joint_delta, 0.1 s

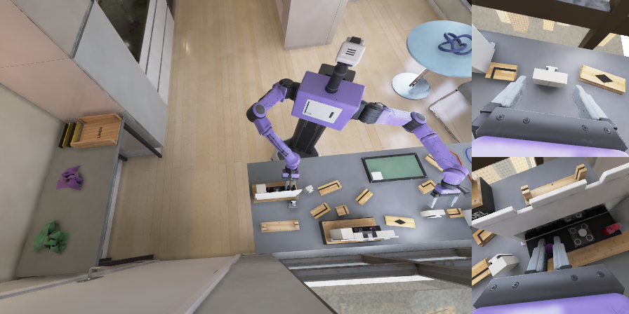R joints 106 21 58 101 44 54 65, 581 -8 114, 58 20 -79, 33 -94 0, 16. L joints 124 123 64 80 65 59 -31, 323 801 109, 57 31 -76, 47 -88 0, 93. Torso joints 797. Base. Camera 939 -73 1347, -31 -24 -92, -43 90 -9

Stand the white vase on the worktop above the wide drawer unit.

R489496497494489496508484 L501499499499500500500500 B500500500
